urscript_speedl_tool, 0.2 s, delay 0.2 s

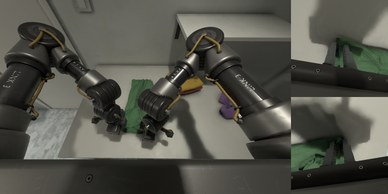R 2 555 166, -17 98 6, -14 3 -99, 17. L -127 556 193, 7 100 2, 15 -3 99, 17. Base. Head 0 54. Camera 572, 0 81 58, 100 0 0

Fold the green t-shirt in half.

speedl(in_tool([0.003, -0.012, -0.001, -0.02, 0.00, -0.01]), a=5) # right
rq_move(238) # right
speedl(in_tool([0.000, 0.010, 0.000, 0.02, 0.00, 0.01]), a=5) # left
rq_move(236) # left
set_base([0.000, 0.000, 0.00])
set_head([0.00, 0.00])
